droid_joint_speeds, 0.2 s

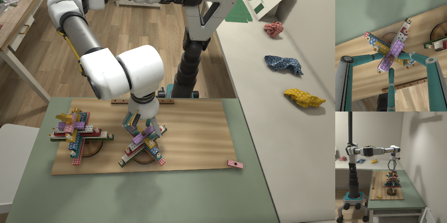R joints 109 53 -103 86 -82 89 -10, 581 -284 199, 3 0 -100, -76 -65 -3, 41, tips 0 -28 200, 22 14 199, -23 14 199. Torso joints 334. Base. Camera 823 -270 740, -51 11 -85, 6 99 9

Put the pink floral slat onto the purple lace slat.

[0.12, -0.02, 0.06, -0.05, 0.06, 0.17, -0.02, 0.76, 0.000, 0.000, 0.000, 0.000, 0.000, 0.000, 0.000, 0.000, 0.000, 0.000, 0.000, 0.000, 0.00]
